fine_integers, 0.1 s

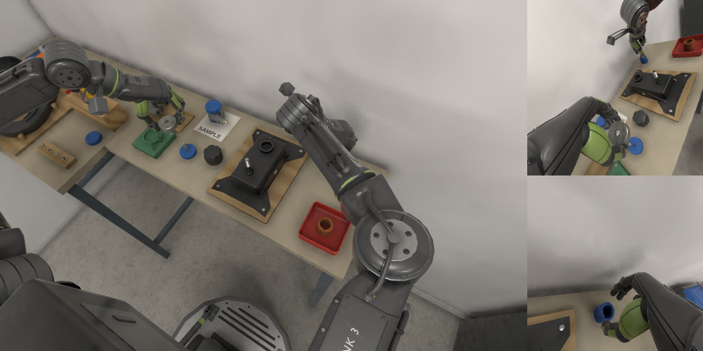R 632 -61 64, 1 0 -100, 77 -64 0, 47, tips 15 16 124, 24 78 126, 6 78 125, -10 40 66, -22 39 60. L 455 295 177, 0 0 -100, -86 51 0, 37, tips 16 -19 124, 24 -71 126, 7 -71 125, -11 -43 56, -22 -42 51. Base. Camera 200 -170 664, 41 32 -85, 50 -86 -8
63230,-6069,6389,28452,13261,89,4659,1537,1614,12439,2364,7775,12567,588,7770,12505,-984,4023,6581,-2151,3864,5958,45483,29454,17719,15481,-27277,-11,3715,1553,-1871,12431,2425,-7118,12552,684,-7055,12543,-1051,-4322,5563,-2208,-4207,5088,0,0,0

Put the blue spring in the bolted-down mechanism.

63140,-6185,5478,28445,13261,81,5364,1537,1214,12439,2364,8175,12567,588,8170,12506,-990,4020,6556,-2106,3915,5925,45481,29461,17729,15486,-27274,-16,2239,1751,-4277,11833,2232,-5888,12262,620,-5904,12175,-1025,-4286,5559,-2143,-4128,5121,8,1,0
